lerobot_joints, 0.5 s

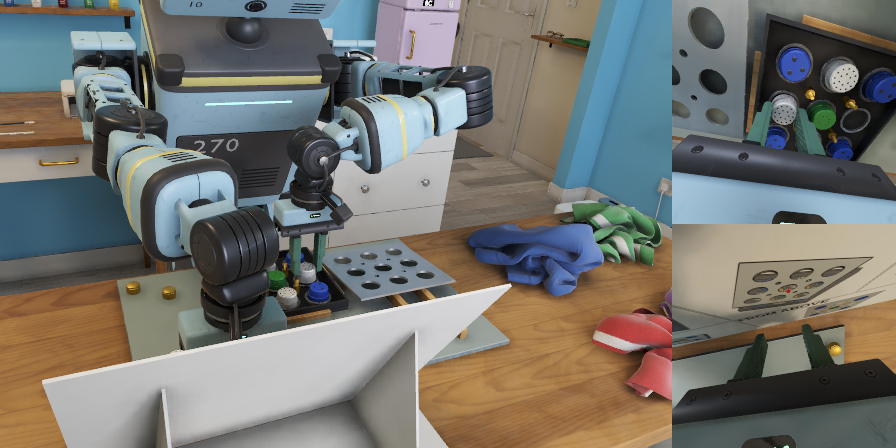R joints 122 3 -99 22 -82 88 -162, 707 -177 61, -1 -2 -100, 1 -100 2, 47. L joints 130 18 -104 110 94 -76 91, 427 30 49, 1 0 -100, 1 -100 0, 30. Torso joints 350. Base. Camera 1213 -309 557, -80 40 -44, 41 91 8
{"right_j1.pos": 121.6, "right_j2.pos": 3.4, "right_j3.pos": -98.8, "right_j4.pos": 22.0, "right_j5.pos": -82.4, "right_j6.pos": 87.9, "right_j7.pos": -162.2, "right_grip.pos": 42, "left_j1.pos": 130.5, "left_j2.pos": 18.2, "left_j3.pos": -104.4, "left_j4.pos": 110.1, "left_j5.pos": 94.1, "left_j6.pos": -76.5, "left_j7.pos": 90.9, "left_grip.pos": 28, "t1.pos": 350.1, "forward.pos": 0.0, "left.pos": 0.0, "turn_left.pos": 0.0}

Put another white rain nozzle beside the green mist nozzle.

{"right_j1.pos": 121.6, "right_j2.pos": 3.4, "right_j3.pos": -98.8, "right_j4.pos": 21.9, "right_j5.pos": -82.4, "right_j6.pos": 87.9, "right_j7.pos": -162.3, "right_grip.pos": 42, "left_j1.pos": 129.8, "left_j2.pos": 18.1, "left_j3.pos": -104.9, "left_j4.pos": 110.2, "left_j5.pos": 93.2, "left_j6.pos": -76.0, "left_j7.pos": 91.2, "left_grip.pos": 18, "t1.pos": 350.1, "forward.pos": 0.0, "left.pos": 0.0, "turn_left.pos": 0.0}
